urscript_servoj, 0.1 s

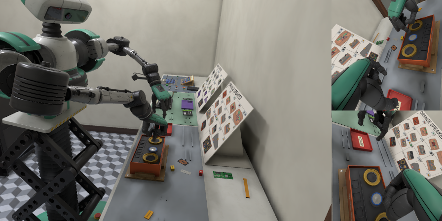R joints 99 40 -112 117 62 -39 37, 428 0 906, 0 0 -100, 60 80 1, 0, tips 23 46 82, 17 51 125, 6 44 75, -10 40 68, -23 39 61. L joints 107 83 -117 131 74 -41 12, 404 212 930, 0 0 -100, -77 64 0, 41, tips 15 -9 125, 15 -85 126, 6 -43 74, -10 -40 66, -21 -39 60. Torso joints 279. Base. Camera 598 -772 1347, -15 92 -37, 98 18 5
servoj([1.7366, 0.7039, -1.9500, 2.0366, 1.0816, -0.6770, 0.6398]) # right
rq_move(255) # right
set_thumb([0.023, 0.046, 0.082]) # right
set_index([0.017, 0.051, 0.125]) # right
set_middle([0.006, 0.044, 0.075]) # right
set_ring([-0.010, 0.040, 0.068]) # right
set_little([-0.023, 0.039, 0.061]) # right
servoj([1.8706, 1.4549, -2.0390, 2.2778, 1.2977, -0.7183, 0.2013]) # left
rq_move(147) # left
set_thumb([0.015, -0.009, 0.125]) # left
set_index([0.015, -0.085, 0.126]) # left
set_middle([0.006, -0.043, 0.074]) # left
set_ring([-0.010, -0.040, 0.066]) # left
set_little([-0.021, -0.039, 0.060]) # left
set_torso([0.279])
set_base([0.000, 0.000, 0.0000])

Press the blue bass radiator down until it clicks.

servoj([1.6795, 0.7623, -1.9442, 2.0696, 0.9363, -0.6123, 0.6973]) # right
set_thumb([0.021, 0.045, 0.080]) # right
set_index([0.018, 0.047, 0.125]) # right
set_middle([0.006, 0.043, 0.074]) # right
set_ring([-0.010, 0.040, 0.066]) # right
set_little([-0.023, 0.039, 0.060]) # right
servoj([1.8710, 1.4536, -2.0386, 2.2795, 1.2949, -0.7197, 0.2054]) # left
rq_move(148) # left
set_index([0.015, -0.086, 0.126]) # left
set_little([-0.021, -0.039, 0.059]) # left
set_base([0.000, 0.000, 0.0001])
